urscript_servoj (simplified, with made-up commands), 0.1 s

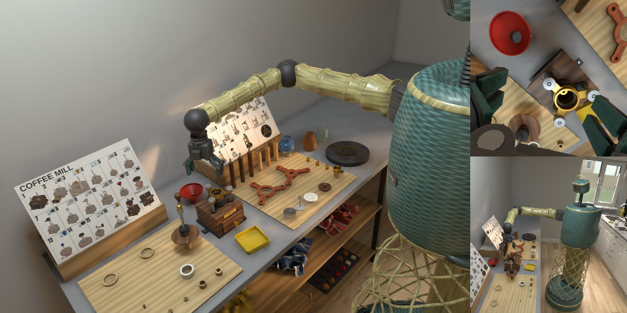R joints 92 53 85 97 -90 -87 153, 783 -307 215, 1 -1 -100, -95 32 -1, 112. Torso joints 719. Base. Camera 585 813 968, 6 -85 -52, -99 0 -11
servoj([1.6059, 0.9205, 1.4841, 1.6983, -1.5689, -1.5120, 2.6744])
rq_move(0)
set_torso([0.719])
set_base([0.000, 0.000, 0.0000])

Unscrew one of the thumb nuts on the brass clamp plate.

servoj([1.6017, 0.9215, 1.4789, 1.6984, -1.5717, -1.5038, 2.6737])
rq_move(91)
set_torso([0.709])
set_base([0.000, 0.000, 0.0001])
